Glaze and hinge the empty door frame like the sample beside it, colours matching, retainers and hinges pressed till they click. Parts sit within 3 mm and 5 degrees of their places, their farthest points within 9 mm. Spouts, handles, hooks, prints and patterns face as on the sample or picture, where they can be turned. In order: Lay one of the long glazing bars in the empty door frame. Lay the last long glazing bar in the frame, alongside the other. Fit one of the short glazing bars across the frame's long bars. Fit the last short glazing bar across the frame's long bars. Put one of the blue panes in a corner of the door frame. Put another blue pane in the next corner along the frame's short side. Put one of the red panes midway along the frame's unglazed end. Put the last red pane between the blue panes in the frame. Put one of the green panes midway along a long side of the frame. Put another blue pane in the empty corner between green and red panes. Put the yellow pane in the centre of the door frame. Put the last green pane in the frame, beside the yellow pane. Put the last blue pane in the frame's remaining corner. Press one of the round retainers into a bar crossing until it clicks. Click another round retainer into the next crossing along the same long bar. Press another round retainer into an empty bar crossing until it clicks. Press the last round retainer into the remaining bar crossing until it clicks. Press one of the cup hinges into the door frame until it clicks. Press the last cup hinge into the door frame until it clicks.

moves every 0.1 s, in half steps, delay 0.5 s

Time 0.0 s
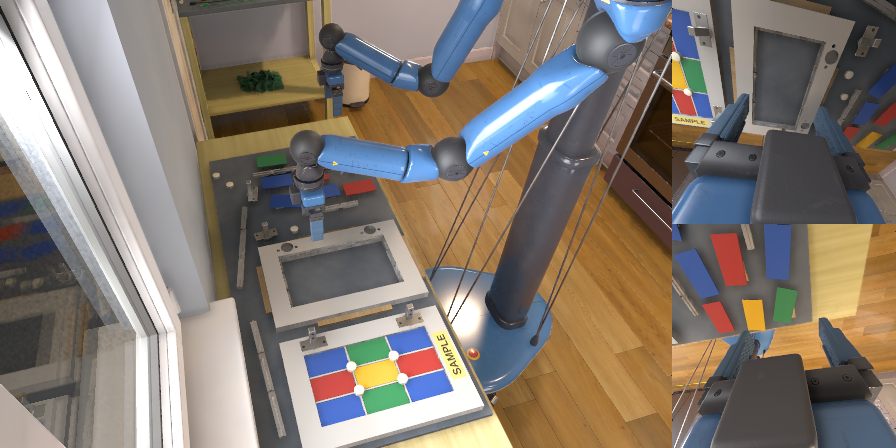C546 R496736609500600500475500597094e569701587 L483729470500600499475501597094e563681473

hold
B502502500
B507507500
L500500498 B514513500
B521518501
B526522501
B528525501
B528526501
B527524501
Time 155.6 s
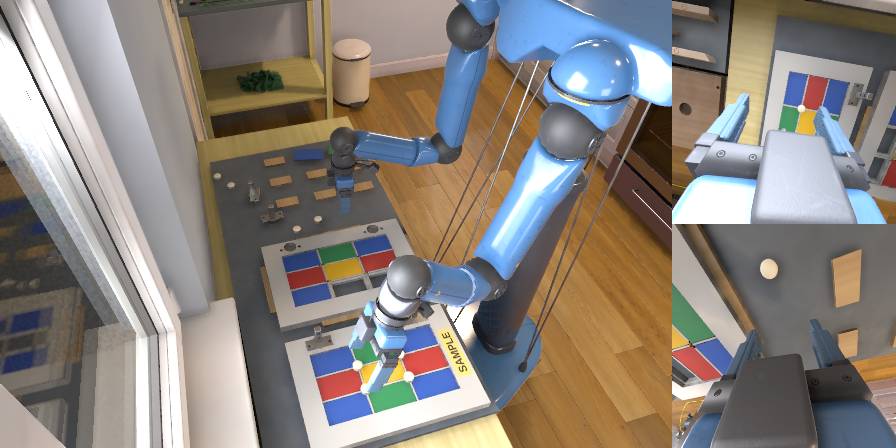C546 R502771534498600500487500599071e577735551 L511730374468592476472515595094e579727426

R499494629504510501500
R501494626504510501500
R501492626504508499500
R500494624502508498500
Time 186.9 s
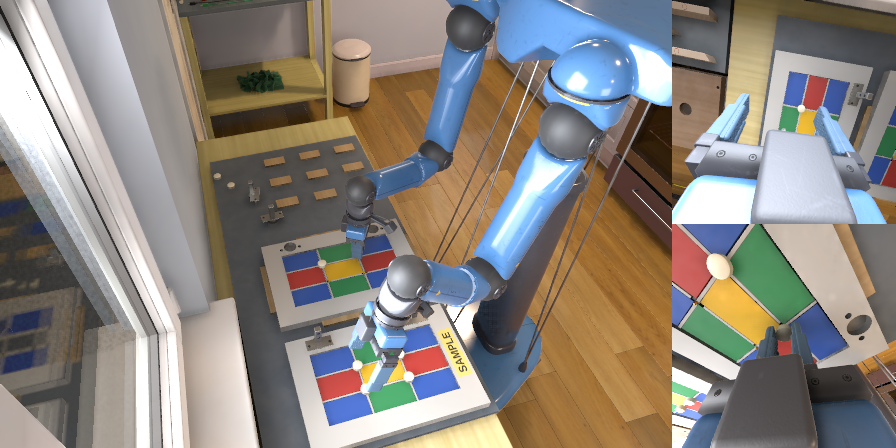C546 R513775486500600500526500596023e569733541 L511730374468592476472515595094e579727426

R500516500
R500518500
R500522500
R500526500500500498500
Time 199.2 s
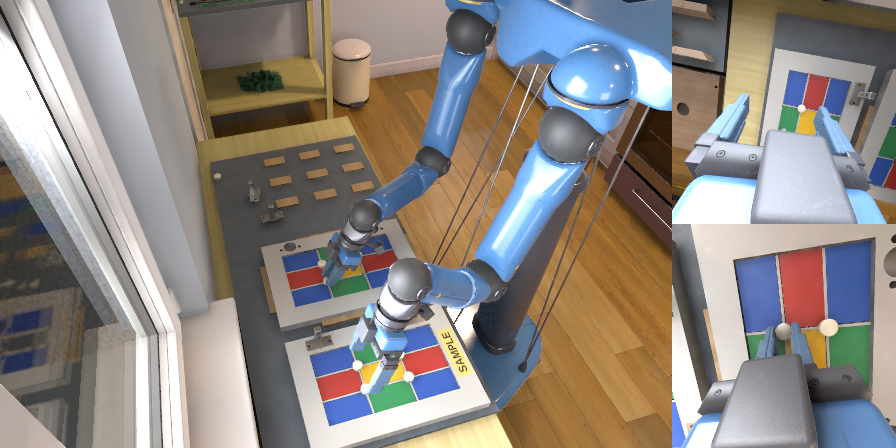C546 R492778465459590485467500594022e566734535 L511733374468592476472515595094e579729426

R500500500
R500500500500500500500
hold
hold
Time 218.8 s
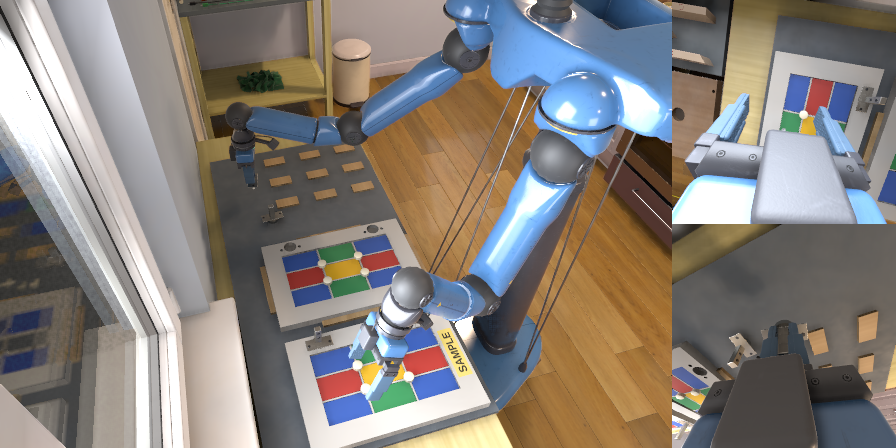C546 R431764553500600500492500600015e510718552 L511739374464589472471518594094e579742426

R551502408487568505500
R549502411486570503500
R551502410486570501500
R554504405485568499500
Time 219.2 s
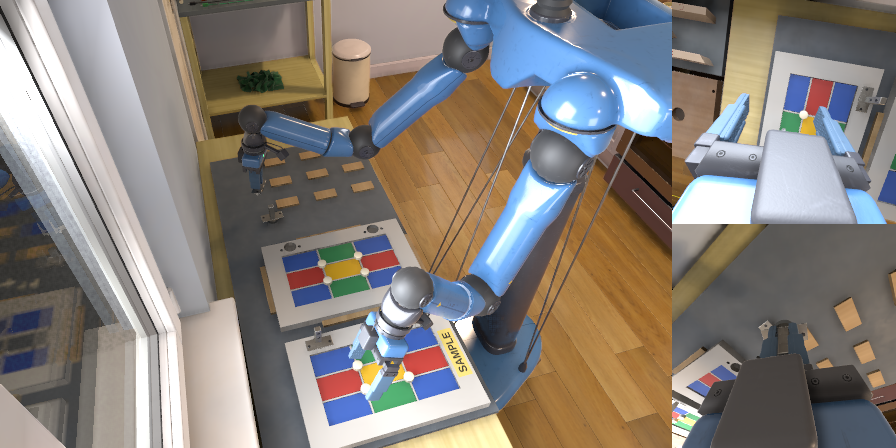C546 R440759537491600499521503598015e518726547 L511739374464589472471518594094e579742426

R555510407487566495500
R546532425495556485500
R537554450502544477500
R522556475504528481500
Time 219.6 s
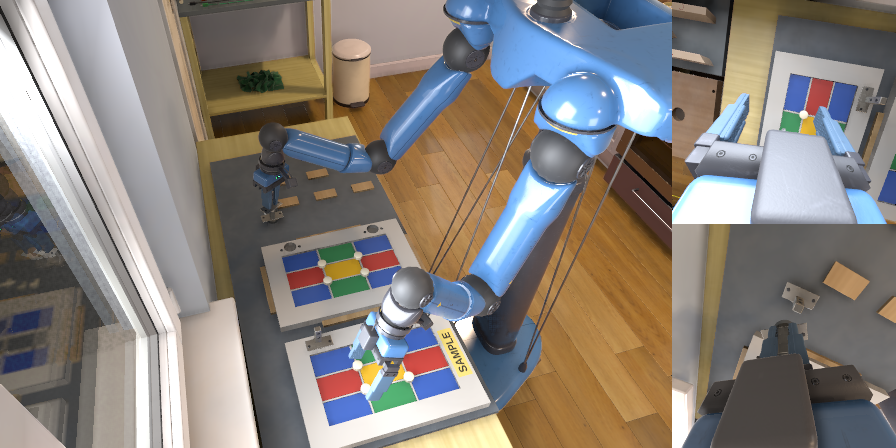C546 R451759516485599496567513573015e529733539 L511739374464589472471518594094e579742425

R509544492505514487500
R502522500502504491500
hold
hold
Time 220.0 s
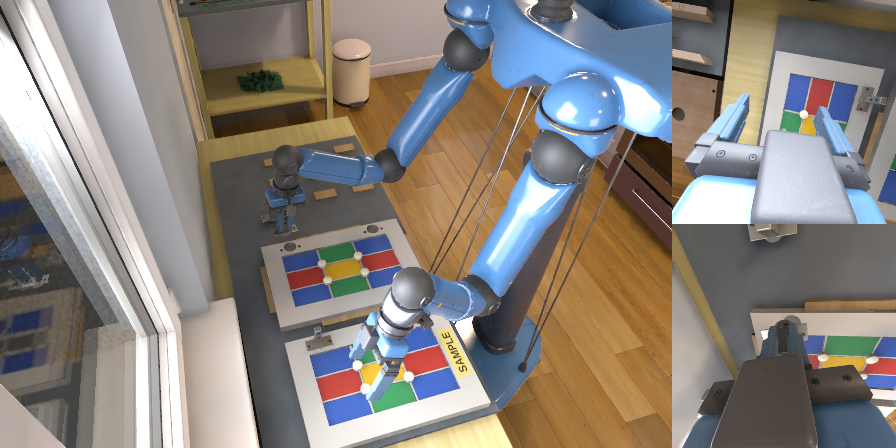C546 R462764498491600497593510536015e535735532 L511739374464589472471518594094e579742426

hold
R500506500
R500514500
R500516500
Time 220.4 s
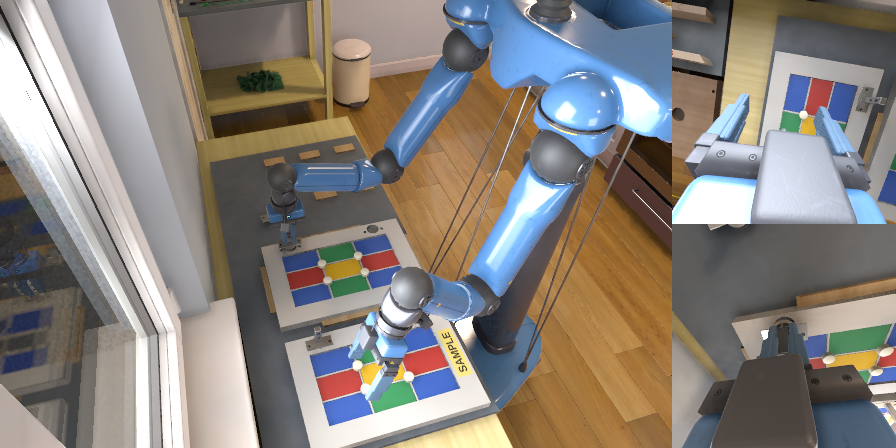C546 R464773496500600500596500527015e534734530 L511739374464589472471518594094e579742426

R500516500500500502500
R500518500
R502522502
R500524500
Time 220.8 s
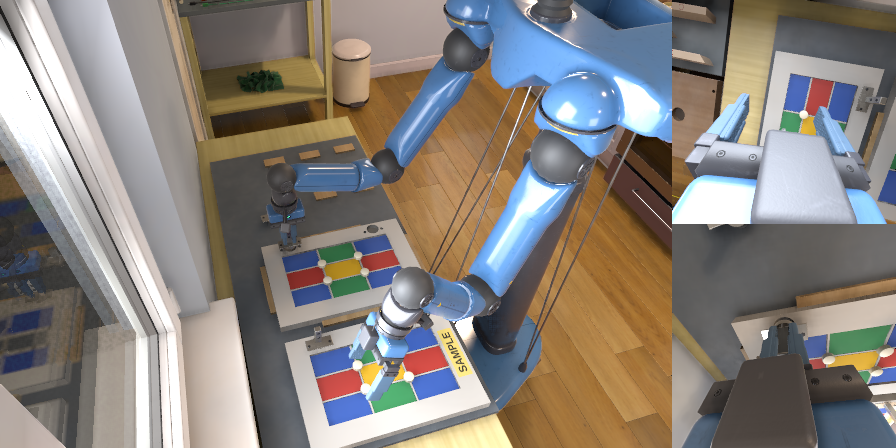C546 R464773496500600500596500527015e534734530 L511739374464589472471518594094e579742426

R500530502
R500532502
hold
R500518502
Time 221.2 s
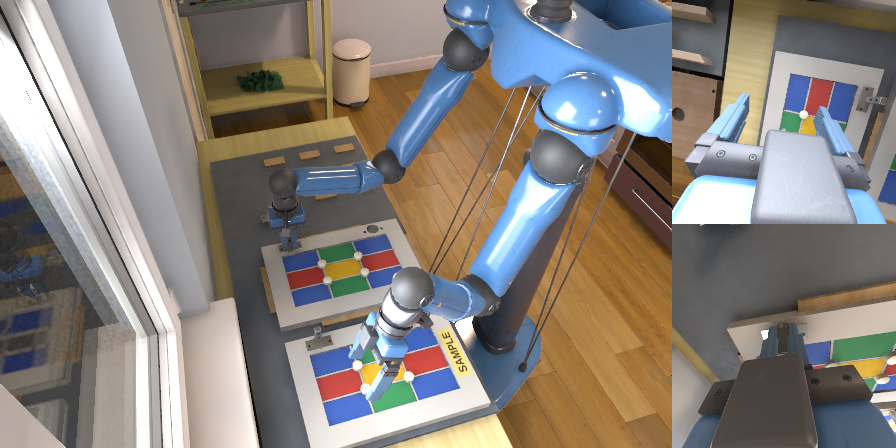C546 R464777496500600500596500527015e535735530 L511739374464589472471518594094e579742426

R500506502
R500504502
R500504502500500500500
hold
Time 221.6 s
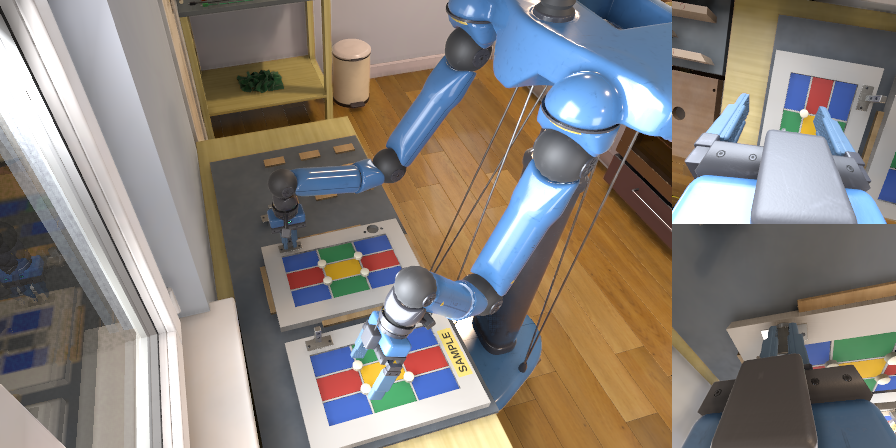C546 R464777496500600500596500527015e534734530 L512739374463589472471517594094e579742426

hold
R500502500500500500519
R500500500
hold
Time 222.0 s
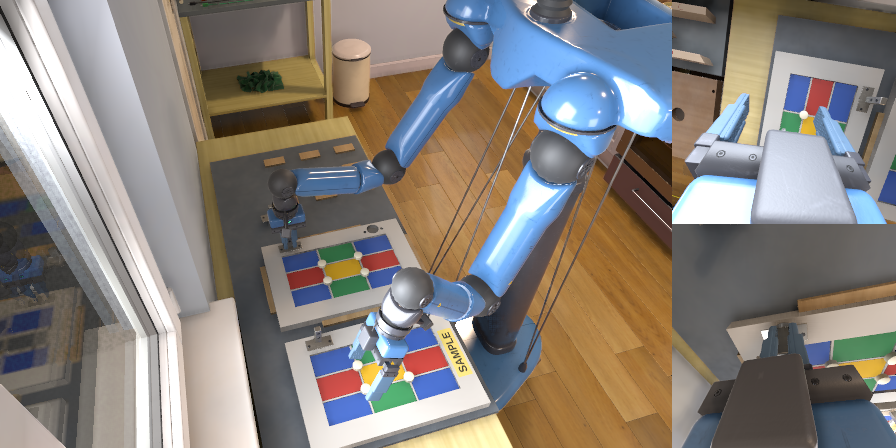C546 R464777496500600500596500527015e535735530 L511740374464589472471517594094e579742425

hold
hold
hold
hold
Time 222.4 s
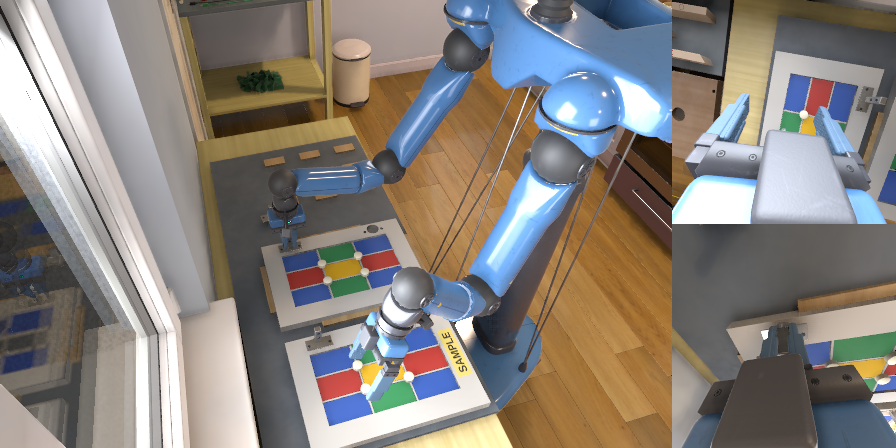C546 R464777496500600500596500527015e535735530 L511739374463589472471518594094e579742425

hold
R500478500497500505500
R498454498495500513503
R493424497487500527500
R490402502483500536500
R481404526489498529500
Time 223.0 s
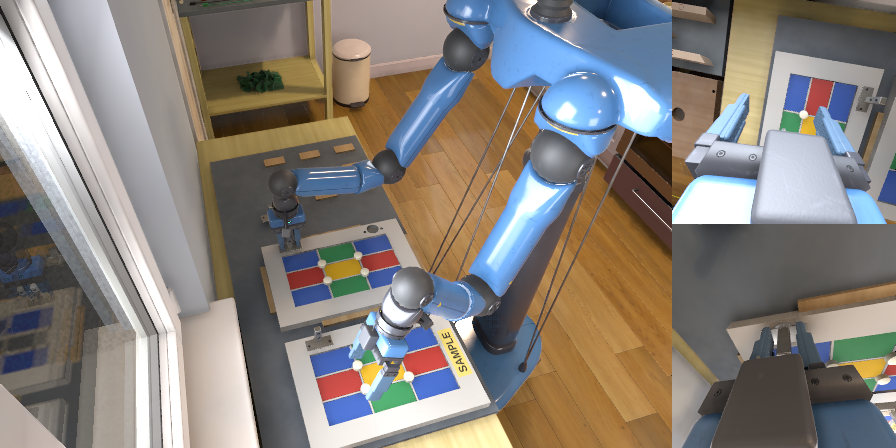C546 R464777496500600500596500527034e535735530 L511739374464589472471518594094e579742425

R468422555499496516500
R453454583504494509500
R447490600507494505500
R449520602509496494500
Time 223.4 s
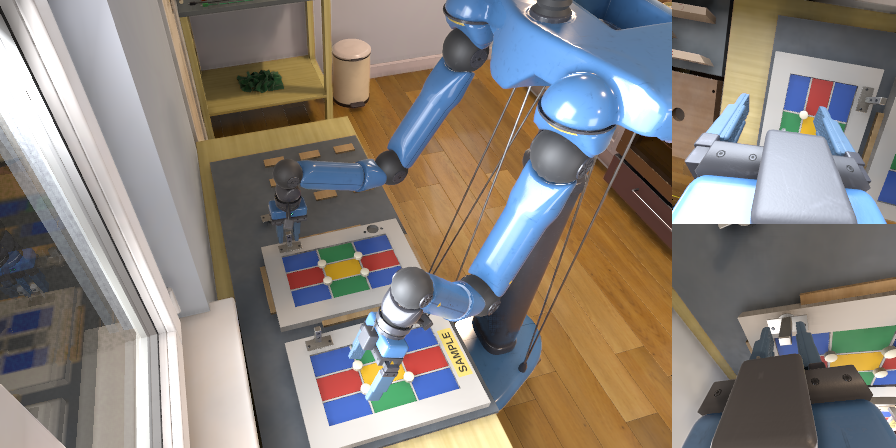C546 R463768496489599495596512527034e538737532 L511740374464589472471518594094e579742425

R461538589509496486500
R479548557510496478500
R497552525509498472500
R504536507506500478500
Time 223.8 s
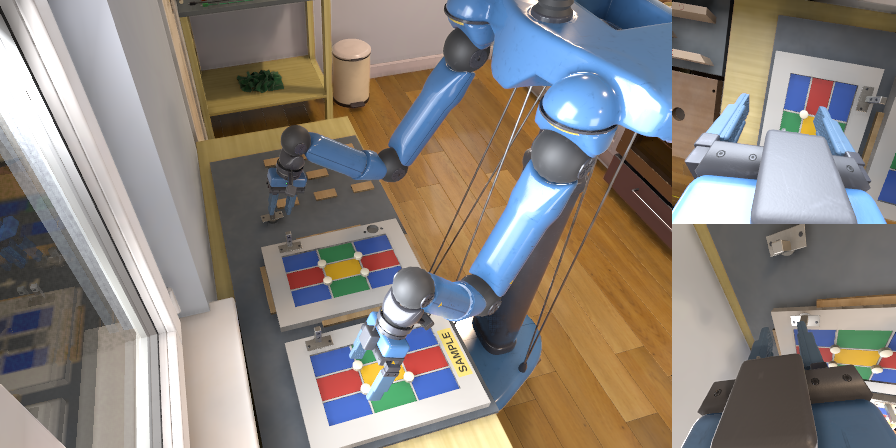C546 R457751507473596491591528529037e536737536 L511739374463589472471517594094e579742426

R502520502504500489500
R502508500501500496500
hold
hold
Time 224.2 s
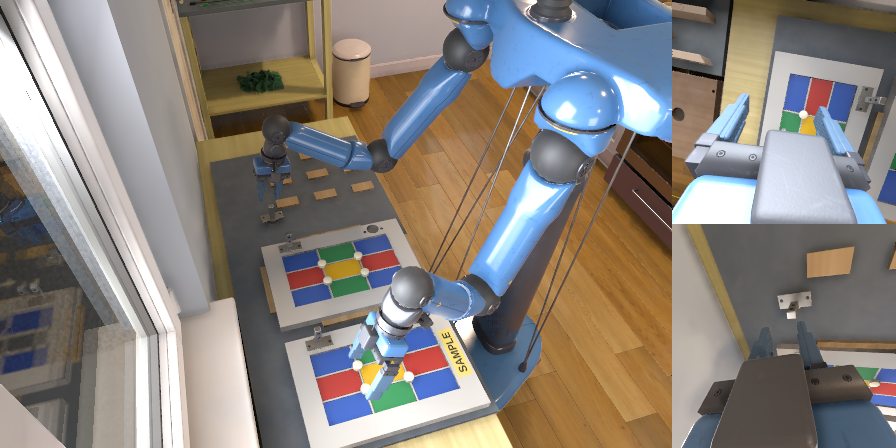C546 R448757525481598495592520533037e529734542 L511739374464589472471518594094e579742426

hold
R502518500502500498500
R502540500501500496500
R502558500501502494500
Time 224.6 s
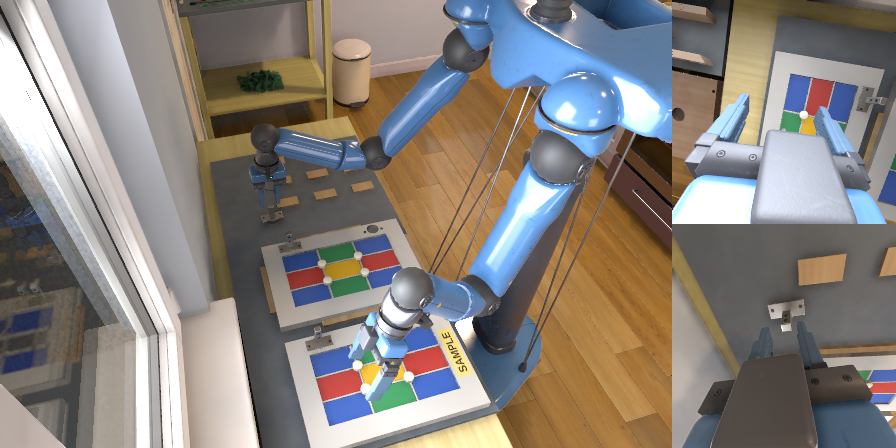C546 R448764526495600499594505534037e526731542 L511740374464589472471518594094e579742425

R502564502500502492500
R502550502
R502528500
R502512500
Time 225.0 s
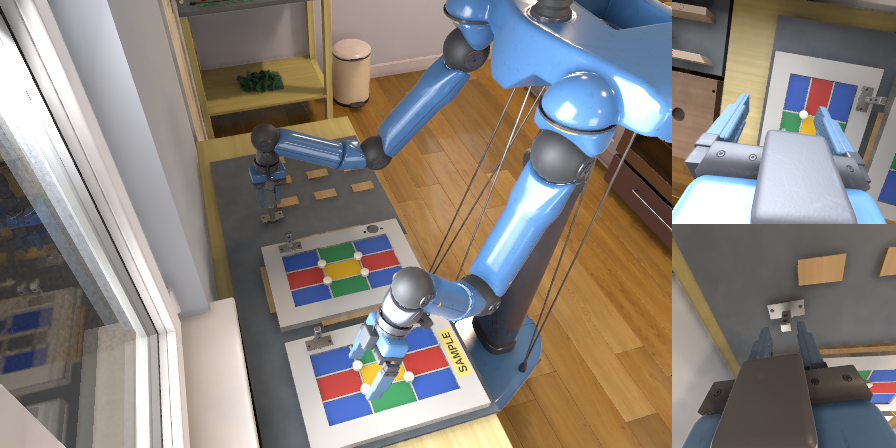C546 R449766526495600499594505534037e526731542 L511739374464589472471518594094e579742426

hold
hold
R500500500500500500463
hold
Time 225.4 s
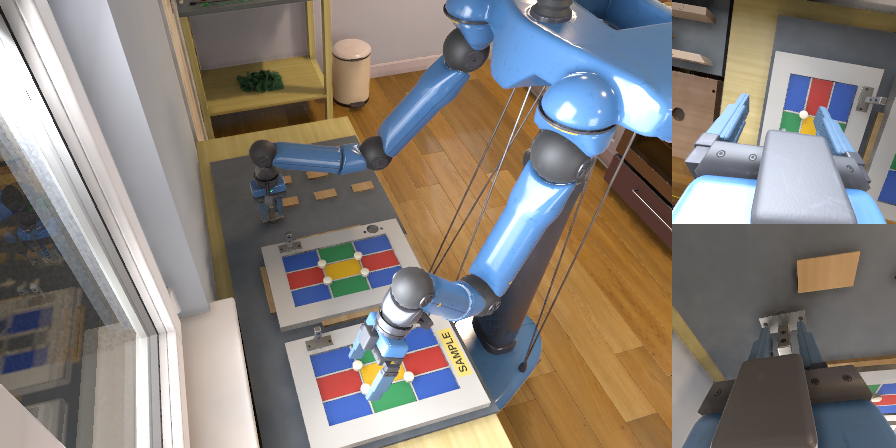C546 R449777526500600500594500533037e526732542 L511739374464589472471518594094e579742425

hold
hold
hold
hold
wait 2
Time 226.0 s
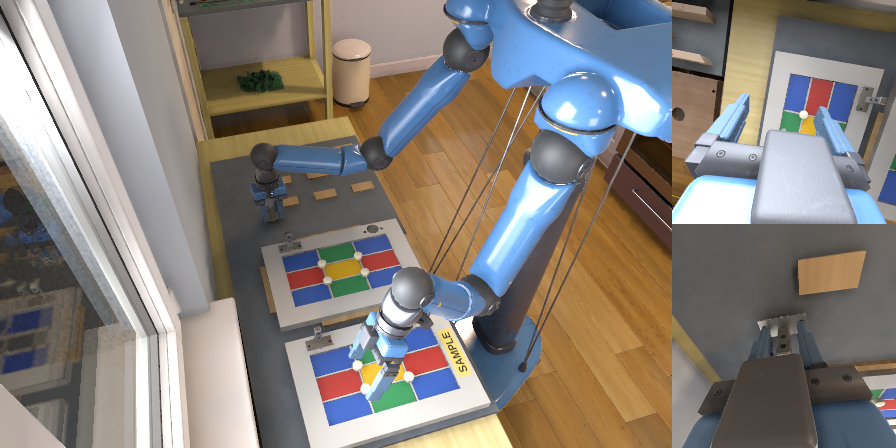C546 R449780526500600500594500533037e527732542 L511739374464589472471518594094e579742425

hold
hold
R500494500 L500494500
R500482500e500482500 L500482500e500482502
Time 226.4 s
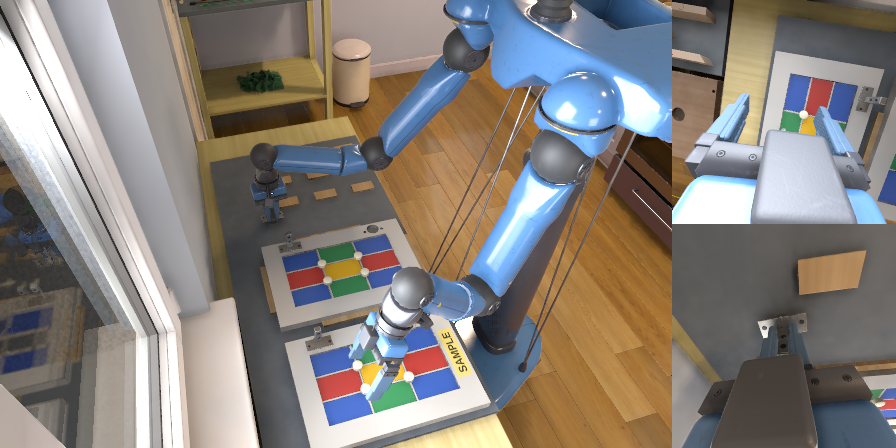C546 R449780526500600500594500533015e527732542 L511739374464589472471518594094e579742425

R500464500e500464500 L500464500e502464502
R500452502e500456500 L502452500e500456500
R502448502e500458500 L502450500e496456499
R502450500e500458498 L502452500e498458498
R500460500e500458498 L500462500e503460504
R500478500e502466500 L500478500e507470507
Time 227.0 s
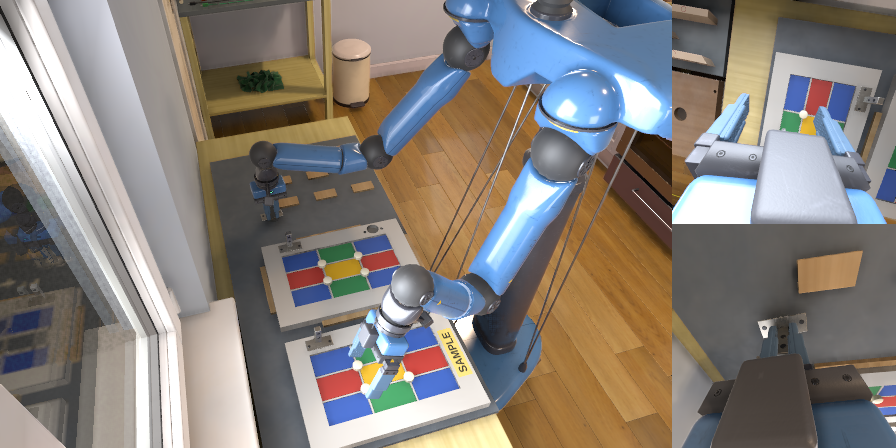C546 R449778526500600500594500533015e527731542 L511738374464589472471518594094e578740425

hold
hold
hold
hold
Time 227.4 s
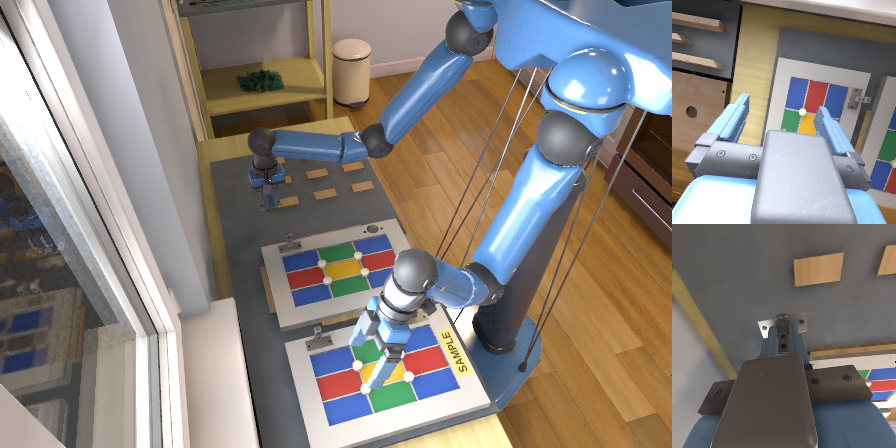C546 R449766526500600500594500533015e527721542 L511726374463589472471518594094e578730425

hold
R512484498
R526472497500494502500
R551478492501468504500
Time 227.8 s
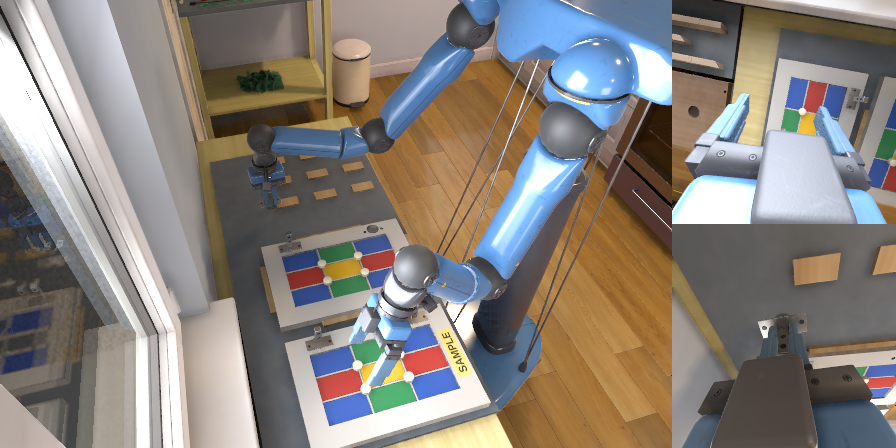C546 R449765526500600500594500533015e527717542 L511724374464589472471518594094e579727426

R573492485501440504500
R577502487501426506500
R571504488501422506500
R565506489503422504500
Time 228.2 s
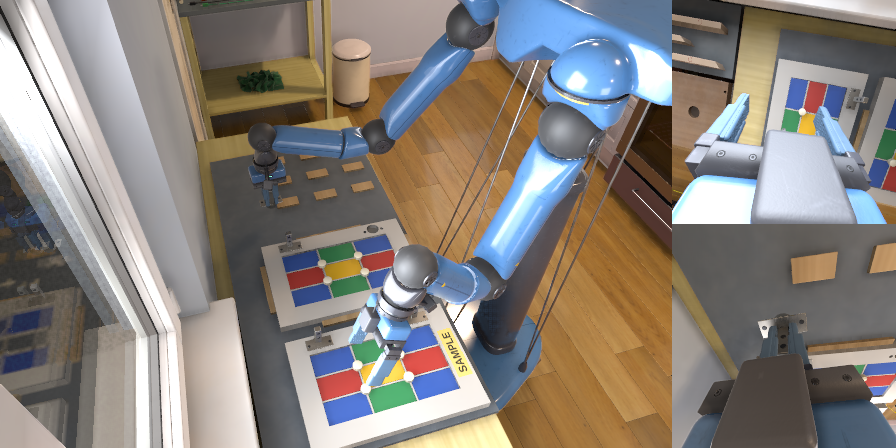C546 R451763526500600500594500534015e528717542 L511724374464589472471518594094e579727426

R559508488503420504500
R555506489503420504500
R555506491505420503500
R555506491507420503500
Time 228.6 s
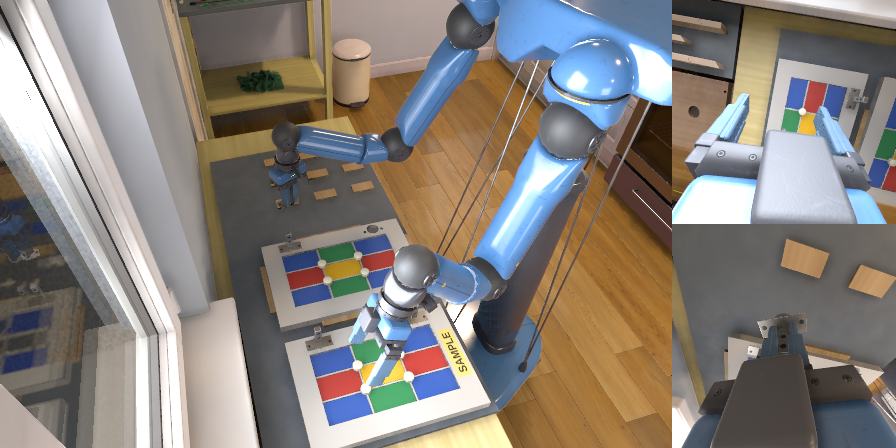C546 R465761523495600499570504572015e540725542 L511724374464589472471518594094e579727426

R553504491506420501500
R553504489504420501500
R553506491504420501500
R553506491506420501500
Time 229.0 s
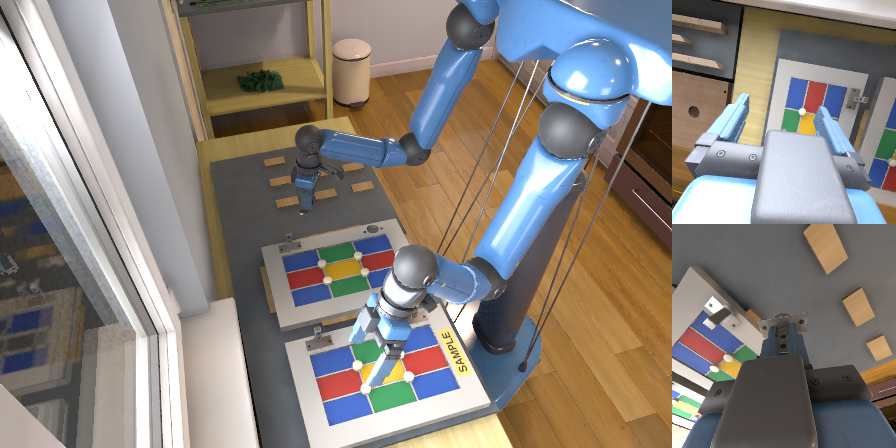C546 R478763521493600498516503599015e553730544 L511724374464589472471518594094e579727426

R555504491506418501500
R557504491504420501500
R559506490504420501500
R563506487504420501500
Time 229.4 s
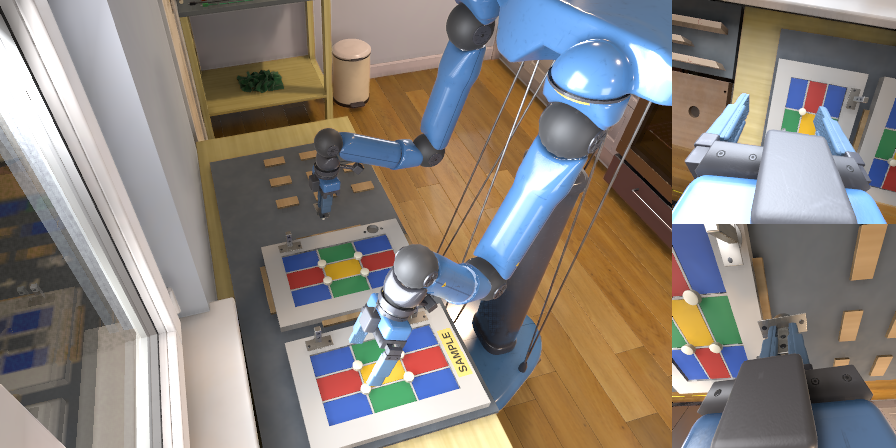C546 R490764519492600498456499590015e564733546 L511724374464589472471518594094e579727426

R565508487506422501500
R571512488505424497500
R571516490507430493500
R554524493506452491500
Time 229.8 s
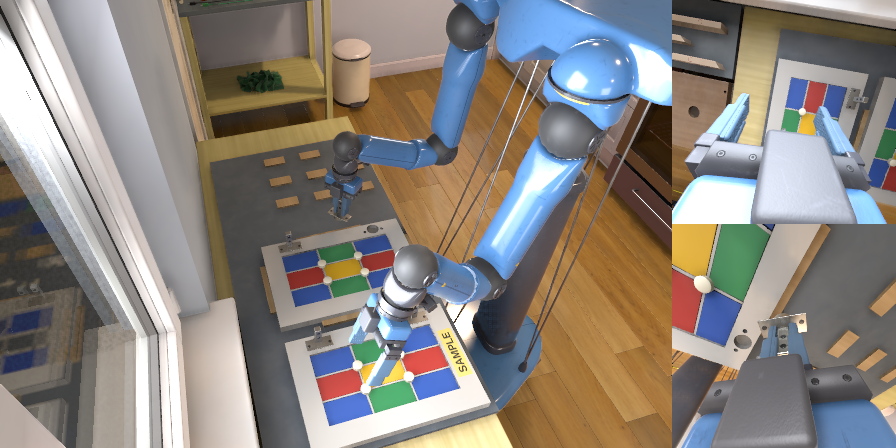C546 R503766517493600497412495548015e574734549 L511724374464589472471518594094e579727426

R532526498505476493500
R514518499503490495500
hold
hold
